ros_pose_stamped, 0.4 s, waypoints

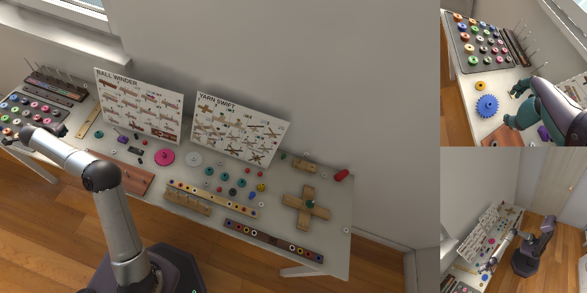R 414 594 121, 0 -1 -100, 80 61 -1, 46, tips 15 16 124, 24 78 125, 6 78 125, -10 40 66, -22 39 60. Base. Camera 117 -161 1058, 50 9 -86, 33 -94 10
pose: {position: {x: 0.4142, y: 0.5945, z: 0.1211}, orientation: {x: 0.444, y: 0.896, z: -0.006, w: 0.000}}
gripper: {position: 0.0464}
thumb: {thumb_x: 0.0149, thumb_y: 0.0164, thumb_z: 0.1243}
index: {index_x: 0.0236, index_y: 0.0778, index_z: 0.1254}
middle: {middle_x: 0.0059, middle_y: 0.0777, middle_z: 0.1253}
ring: {ring_x: -0.0098, ring_y: 0.0400, ring_z: 0.0662}
little: {little_x: -0.0215, little_y: 0.0391, little_z: 0.0600}
base: {forward: 0.0000, left: 0.0000, turn_left: 0.000}

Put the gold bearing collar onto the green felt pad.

pose: {position: {x: 0.3996, y: 0.6930, z: 0.0802}, orientation: {x: 0.398, y: 0.917, z: -0.003, w: 0.001}}
gripper: {position: 0.0467}
thumb: {thumb_x: 0.0149, thumb_y: 0.0161, thumb_z: 0.1243}
index: {index_x: 0.0236, index_y: 0.0783, index_z: 0.1252}
middle: {middle_x: 0.0061, middle_y: 0.0780, middle_z: 0.1253}
ring: {ring_x: -0.0097, ring_y: 0.0399, ring_z: 0.0657}
little: {little_x: -0.0213, little_y: 0.0391, little_z: 0.0601}
base: {forward: 0.0000, left: -0.0004, turn_left: 0.000}
